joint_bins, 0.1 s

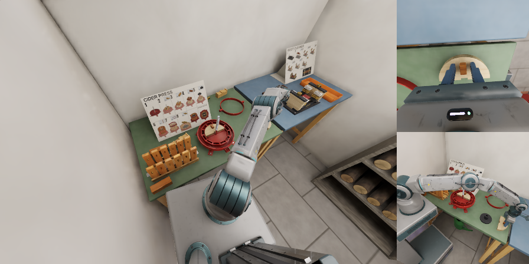R joints 47 75 -22 42 24 66 16, 474 -573 38, 0 0 -100, -98 -19 0, 35. Torso joints 561. Base. Camera -6 126 764, 57 -19 -80, -32 -95 0

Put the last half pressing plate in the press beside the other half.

128 128 128 128 128 128 128 1 128 128 128 128
